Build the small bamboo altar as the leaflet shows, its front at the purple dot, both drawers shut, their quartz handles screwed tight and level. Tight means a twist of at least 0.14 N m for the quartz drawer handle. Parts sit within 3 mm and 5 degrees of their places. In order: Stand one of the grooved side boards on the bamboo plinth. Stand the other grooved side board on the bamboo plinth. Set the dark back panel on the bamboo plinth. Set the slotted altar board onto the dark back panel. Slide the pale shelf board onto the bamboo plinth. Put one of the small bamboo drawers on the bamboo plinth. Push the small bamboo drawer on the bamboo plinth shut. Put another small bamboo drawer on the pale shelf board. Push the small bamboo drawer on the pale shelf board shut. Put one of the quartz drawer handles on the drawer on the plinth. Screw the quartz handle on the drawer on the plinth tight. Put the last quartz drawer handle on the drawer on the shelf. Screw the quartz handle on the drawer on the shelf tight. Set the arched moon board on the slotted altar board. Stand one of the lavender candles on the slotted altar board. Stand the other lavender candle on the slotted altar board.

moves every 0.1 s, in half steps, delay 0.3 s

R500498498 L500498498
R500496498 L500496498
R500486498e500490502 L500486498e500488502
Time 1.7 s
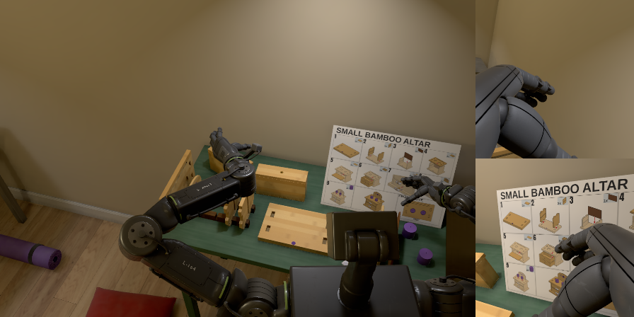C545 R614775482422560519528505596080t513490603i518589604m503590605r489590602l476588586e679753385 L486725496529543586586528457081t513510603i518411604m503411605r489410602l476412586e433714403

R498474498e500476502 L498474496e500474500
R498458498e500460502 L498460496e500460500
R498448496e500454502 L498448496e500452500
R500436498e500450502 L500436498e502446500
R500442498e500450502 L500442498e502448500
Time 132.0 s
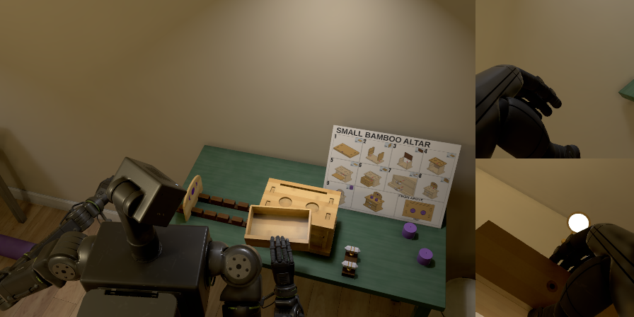C545 R514789441502487599490401488049t512507604i518568605m503568605r490568602l477573592e488789340 L381804520531571564469571436043t512489604i518433605m503433605r490433602l476431592e322784415

R518536530493502504500e541516517
R515518530e536514515
R508506520e524508508
R504500510
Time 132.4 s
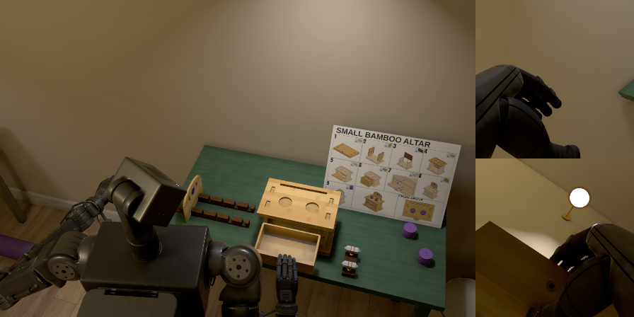C545 R519806442508497600497400498049t513507605i517568605m503568605r490568602l477573592e491792343 L381804521531571563469571436043t512489604i518433605m503433605r490433602l476431592e322783415

hold
Rt499525496m501493498
hold
hold
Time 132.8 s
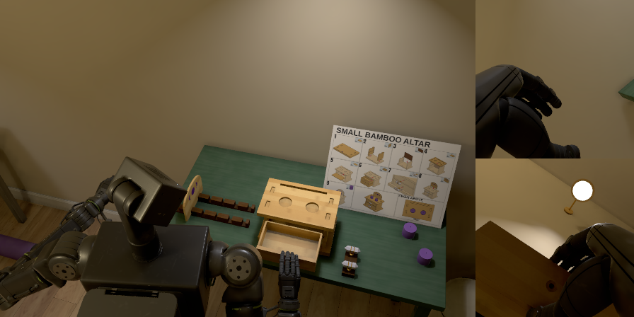C545 R520807445508499600497400499049t513507605i517568605m503568605r490568602l477573592e494794344 L381804521531571563469571436043t512489604i518433605m503433605r490433602l476431592e322784415

hold
R500500500
R500502500
hold
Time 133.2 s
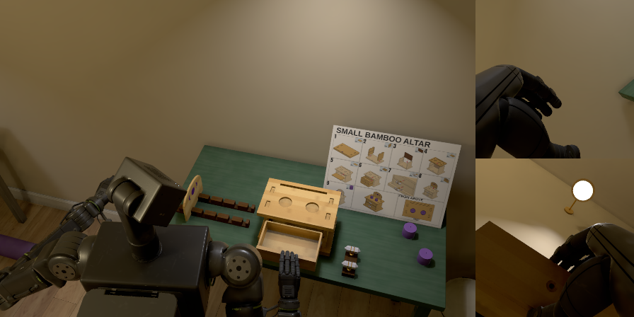C545 R520807445508499600497400499049t513507605i517568605m503568605r490568602l477573592e494793344 L381804521531571564469571436043t512489604i518433605m503433605r490433602l476431592e322784415

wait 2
R499500501500502500500
R496502504500506500500e500500500
R494504506500508500500e501500501
R494504508500508500500e504500502
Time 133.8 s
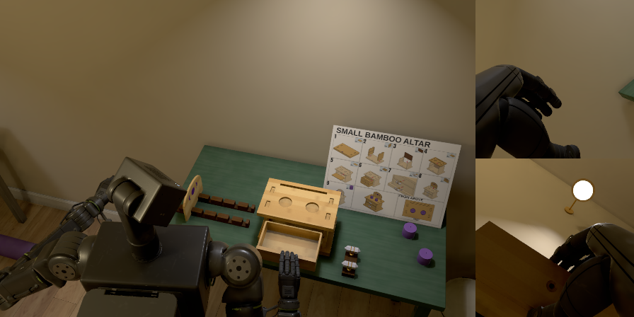C545 R519807445508499600497400499049t513507605i517568605m503568605r490568602l477573592e494794345 L381804521531571564469571436043t512489604i518433605m503433605r490433602l476431592e322784415

R500504514e510504504
R504502518e518506508
R508500523e522508509
R508498523500500500500e524506511
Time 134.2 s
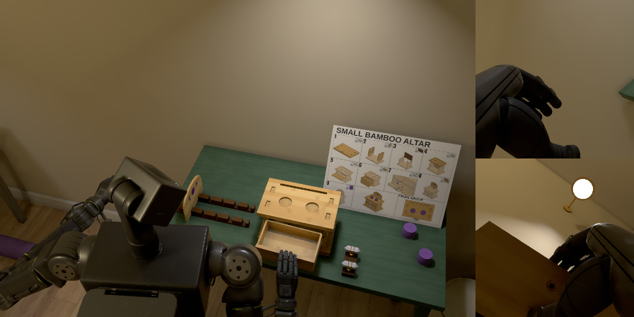C545 R519808448513499599497400500049t513507605i517568605m503568605r490568602l477573592e495794345 L381804521531571564469571436043t512489604i518433605m503433605r490433602l476431592e322784415

R505498520e522504509
R504498516e520502506
R501498510e513502505
R497500506e507502502
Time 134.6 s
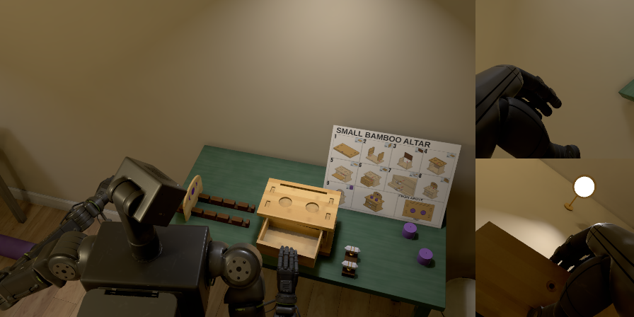C545 R520808452513500599497400500049t513507605i517568605m503568605r490568602l477573592e499795347 L381804521531571563469571436043t512489604i518433605m503433605r490433602l476431592e322783415

R501500504500498500500
R506498506500496500500
R510498504500494500500
R510498504500494500500
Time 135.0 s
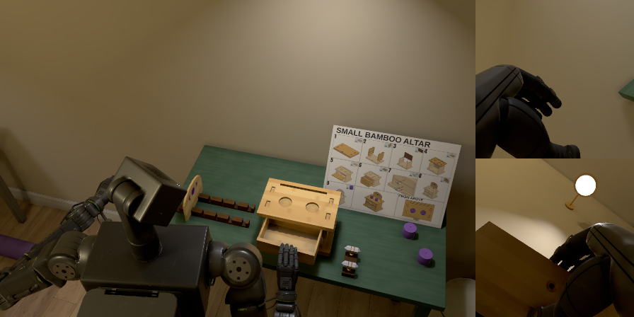C545 R520808453513500599497400500049t513507605i517568605m503568605r490568602l477573592e501796348 L381804521531571563469571436043t512489604i518433605m503433605r490433602l476431592e322784415

hold
R504500502
hold
hold
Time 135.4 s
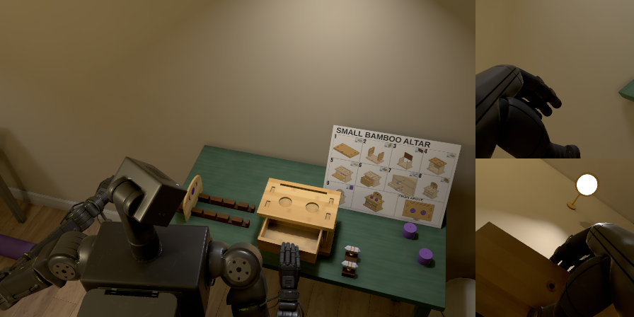C545 R521808454510500600498400500049t512507605i517568605m503568605r490568602l477573592e504796348 L381804521531571563469571436043t512489604i518433605m503433605r490433602l476431592e322784415

hold
R504498510501498499500
R508498523
R515498539
R519498546
R520498550500498500500
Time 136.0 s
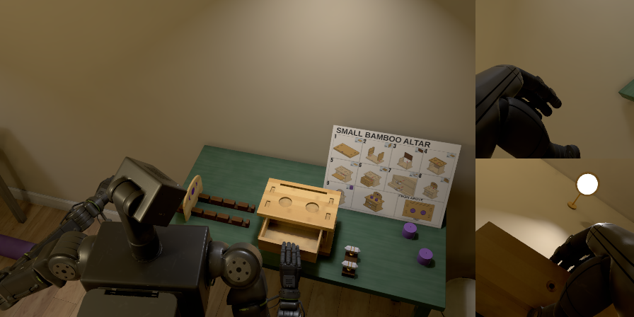C545 R522808455509500600497400500049t512507605i517568605m503568605r490568602l477573592e505797350 L381804521531571564469571436043t512489604i518433605m503433605r490433602l476431592e322784415

R520500550
R517502544
R515504539
R511502529
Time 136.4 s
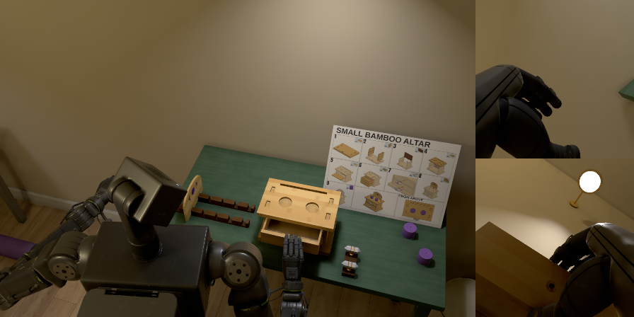C545 R525808465508500600497400500049t512507605i517568605m503568605r490568602l477573592e508801357 L381804521531571563469571436043t512489604i518433605m503433605r490433602l476431592e322784415

R508502520
R504500510
hold
hold
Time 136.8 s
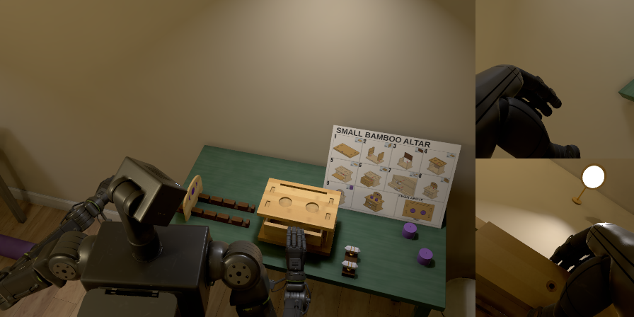C545 R527809470507500600497400500049t512507605i517568605m503568605r490568602l477573592e510803362 L381804521531571563469570436043t512489604i518433605m503433605r490433602l476431592e322784415

Rt499524496
hold
Rt499519498i500491499m500495499
Rt500506500i500497500m500498500r500499500l500501500
R500500497501500499500t500499500i500501500m500501500r500501500
R500500497500500497500t500499500i500502500r500502500
Rt500499500i500502500m500502500r500503500l500502499
R500500497500500497500t500498500i500502500m500503500r500503500l500503499
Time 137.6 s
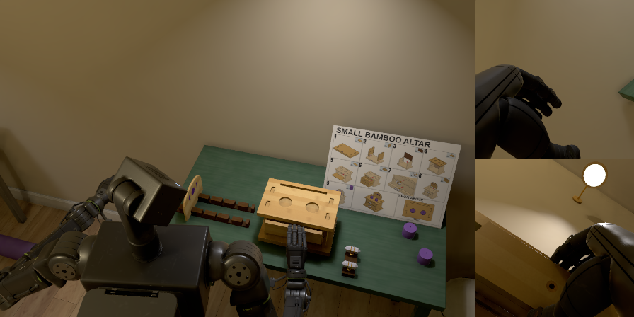C545 R527809471508500600497400500050t513505605i517568605m503568605r490568602l477573592e510804362 L381804521531571563469571436043t512489604i518433605m503433605r490433602l476431592e322784415

R500500494t500495500i500507500m500507500r500507500l500506498
R498500486501500501500t500494500i500508500m500508500r500508500l500506498
R492500477t500504500i500497500m500496500r500496500l500495501
R489500471498500504500t500512500i500489500m500488500r500488500l500489502
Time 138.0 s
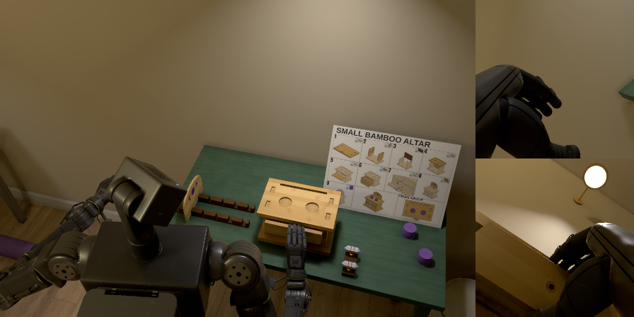C545 R527809471508500600495400500057t513502605i518572606m503572605r490573602l477577591e511804362 L381804521531571563469571436043t512489604i518433605m503433605r490433602l476431592e322784415

R489504471497502503500
R492510480494504503500t500511500i500490500m500488500r500489500l500490500
R495514489493504504500t500511500i500495500m500495500r500495500l500490500
R496516496490504504500t500509500i500494500m500495500r500495500l500497500
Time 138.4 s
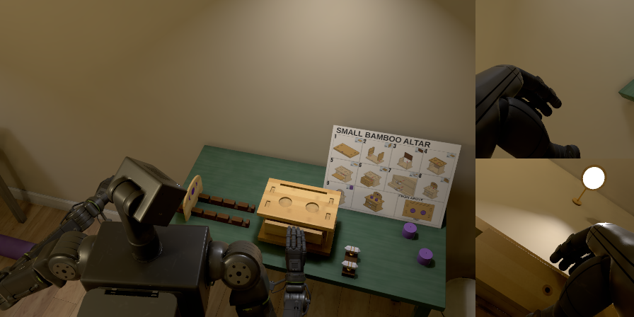C545 R526809467508500600497400501048t513507605i518568606m503567605r490567602l477571592e509802358 L381804521531571563469571436043t512489604i518433605m503433605r490433602l476431592e322784415

R497516500490506504500t500501500m500498500l500496500
R497516500490506504500t501508498i500491498m500495499r500498500
R496518498490506504500t500501500i500498500m500499500
R497518497490506504500t500509498i500496499m500498499
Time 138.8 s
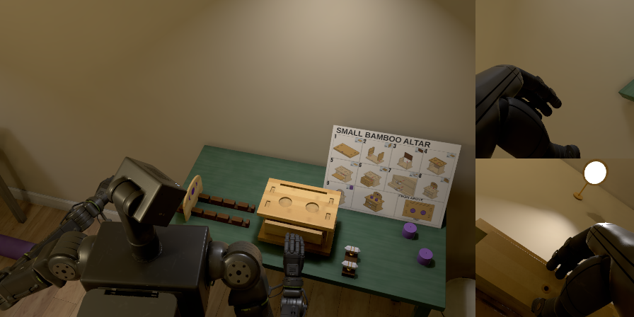C545 R525812465510506599499400506028t513519605i518560606m503559605r490560602l477562592e506801356 L381804521531571563469571436043t512489604i518433605m503433605r490433602l476431592e322784415

R497518497490506504500t499499501i500503501m500501501
R499516499491506503500
R497514500491506503500e496496496
hold
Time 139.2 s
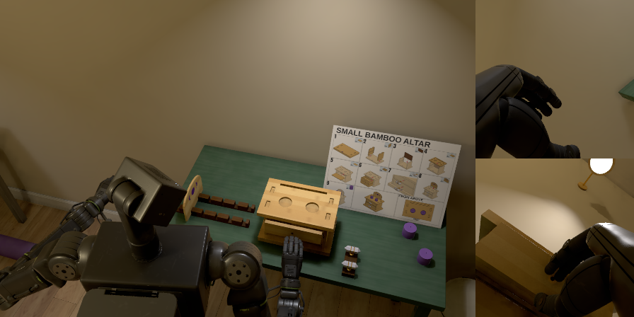C545 R524816465514513598502401512019t513524604i517555605m503556605r490558602l477560592e503801355 L381804521531571563469571436043t512489604i518433605m503433605r490433602l476431592e322784415

hold
hold
hold
R504500507
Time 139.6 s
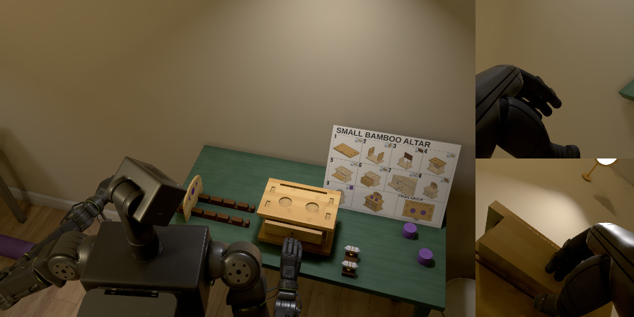C545 R524818465517516597504401516024t512521605i518558606m503557606r490558602l477560592e503801355 L381804521531571564469571436043t512489604i518433605m503433605r490433602l476431592e322783415

R507500516499500499500
R509500527
R512500533
R513500537
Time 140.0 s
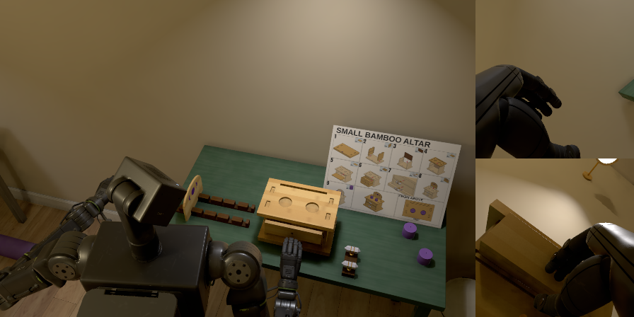C545 R524818467517517597504401516024t512521605i518558606m503558606r490558602l477560592e503801356 L381804521531571564469571436043t512489604i518433605m503433605r490433602l476431592e322783415

R512500536m500501500
R512498530
R509498521499502501500m500501500
R507500516m500501500
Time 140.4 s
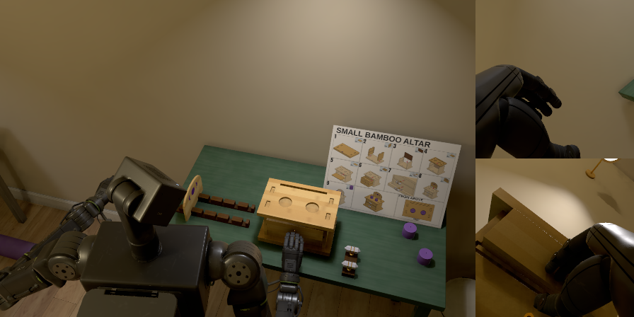C545 R526818473517517597503401517024t512521605i518558606m503557605r490558602l477560592e505804361 L381804521531571563469571436043t512489604i518433605m503433605r490433602l476431592e322783415

R504500513
hold
hold
hold
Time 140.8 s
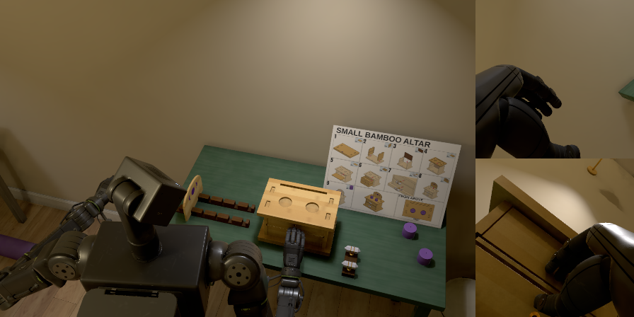C545 R528818476518518597504402517024t512521605i518558606m503557605r490558602l477560592e505806364 L381804521531571563469571436043t512489604i518433605m503433605r490433602l476431592e322783415

R498496486 L501490499
R494494473 L501478499
R487490454 L500462497
R485488443 L500450497
R485490437 L500436497
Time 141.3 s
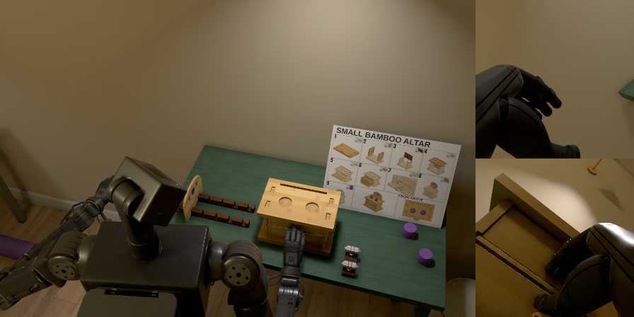C545 R527817475518518597504402517024t512521605i518558606m503558605r490558602l477560592e505805362 L381803521531571563469570436043t512489604i518433605m503433605r490433602l476431592e322783415

R490494438 L501430499
R494498445 L501436499
R497500453 L501452499
R498500472 L501472499
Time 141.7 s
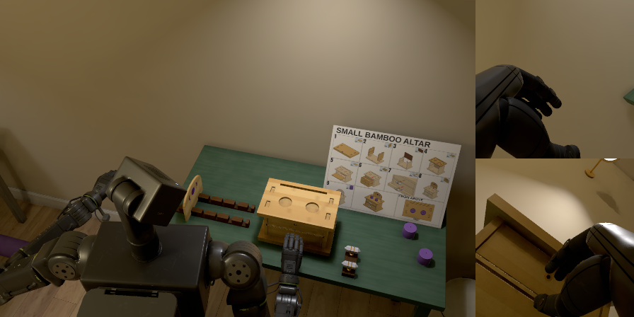C545 R525816466518518597504402518024t512521605i518558606m503558605r490558602l477560592e502800353 L381794520531571563469570436043t512489604i518433605m503433605r490433602l476431592e318776417

hold
R500500497
hold
hold
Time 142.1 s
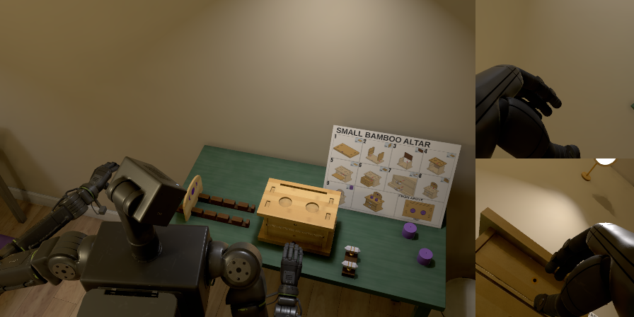C545 R524816459518518597504402517024t512521605i518558606m503558605r490558602l477560592e502797349 L381786520531571563469570436043t512489604i518433605m503433605r490433602l476431592e316772418

R501500499
hold
L501500501
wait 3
B500499499
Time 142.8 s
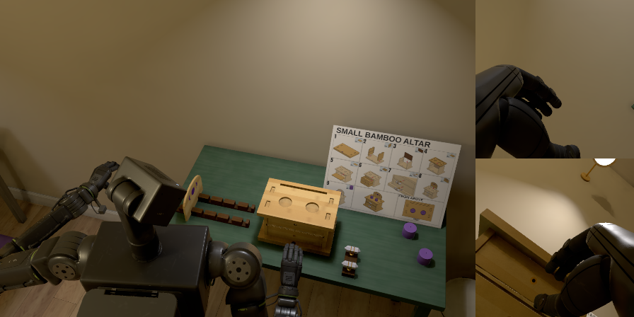C545 R524816458518518597504402517024t512521605i518558606m503558605r490558602l477560592e502797349 L381787521531571563469571436043t512489604i518433605m503433605r490433602l476431592e316772418

B498492493
L501498499 B494479482
R506502497500500500500 B489464471
R511502494 B486454462
B484448457
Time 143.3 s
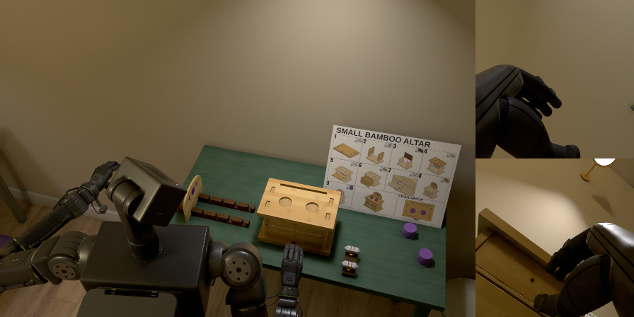C545 R526816457519518597504402517024t512521605i518558606m503558605r490558602l477560592e505797346 L384787521532571563469571436043t512489604i518433605m503433605r490433602l476431592e321772420

B484448457
B486454461
R494498501 B489465469
B493478481
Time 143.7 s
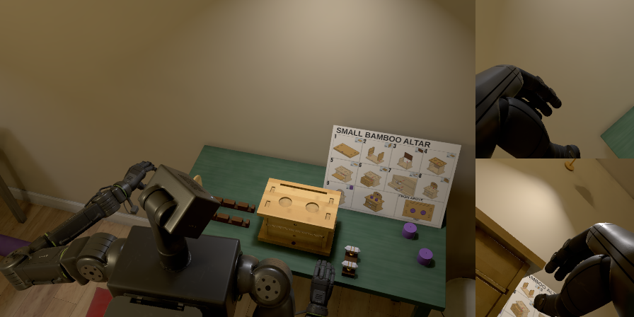C545 R558816433532518593506402517024t512521605i518558606m503558605r490558602l477560592e520797328 L426786516540571558460570441043t512489604i518433605m503433605r490433602l476431592e346772424

hold
hold
hold
hold
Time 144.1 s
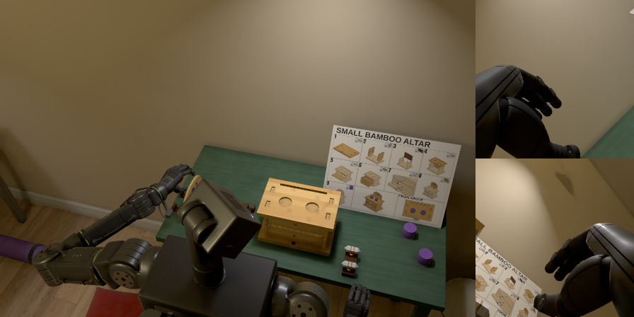C545 R571816421538518591507402516024t512521605i518558606m503558605r490558602l477560592e526797319 L445786511543571556456571444043t512489604i518433605m503433605r490433602l476431592e359772425

hold
hold
hold
hold
